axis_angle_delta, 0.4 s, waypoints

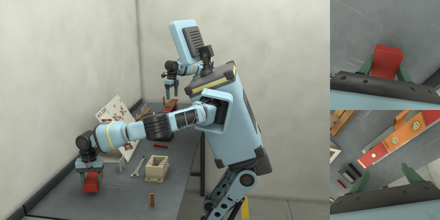R 361 -366 205, 1 0 -100, -35 -94 0, 89. L 528 541 40, 0 0 -100, 96 26 0, 57. Base. Camera -72 1593 724, 23 -93 -29, -97 -23 -4

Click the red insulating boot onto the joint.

right position: 0.0 0.0 0.0; gripper: 9.0
left position: -1.7 -7.3 7.3; rotation: 0.01 0.03 -1.00 10.1; gripper: 4.8
base: 0.0 0.0 0.0
